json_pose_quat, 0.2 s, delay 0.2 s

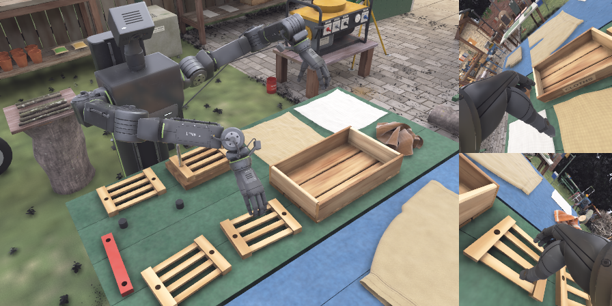R 675 32 85, -1 0 -100, 99 -15 -1, 61, tips 13 3 104, 18 76 105, 3 76 105, -11 77 102, -22 75 92. L 478 455 251, 0 -1 -100, -98 -21 0, 81, tips 13 10 103, 18 -89 104, 3 -90 105, -11 -90 102, -24 -88 86. Base. Camera 1284 -450 858, -66 44 -60, 59 80 -6
{"right": {"position": [0.675, 0.032, 0.085], "rotation": [0.002, -0.759, -0.651, 0.002], "gripper": 0.061, "thumb": [0.013, 0.003, 0.104], "index": [0.018, 0.076, 0.105], "middle": [0.003, 0.076, 0.105], "ring": [-0.011, 0.077, 0.102], "little": [-0.022, 0.075, 0.092]}, "left": {"position": [0.478, 0.455, 0.251], "rotation": [0.003, 0.777, -0.629, 0.002], "gripper": 0.081, "thumb": [0.013, 0.010, 0.103], "index": [0.018, -0.089, 0.104], "middle": [0.003, -0.090, 0.105], "ring": [-0.011, -0.090, 0.102], "little": [-0.024, -0.088, 0.086]}, "base": [0.000, 0.000, 0.000]}

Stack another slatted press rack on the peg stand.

{"right": {"position": [0.700, 0.030, 0.061], "rotation": [0.000, -0.760, -0.650, -0.001], "thumb": [0.013, 0.002, 0.104], "little": [-0.023, 0.078, 0.090]}, "left": {"position": [0.477, 0.455, 0.251]}}
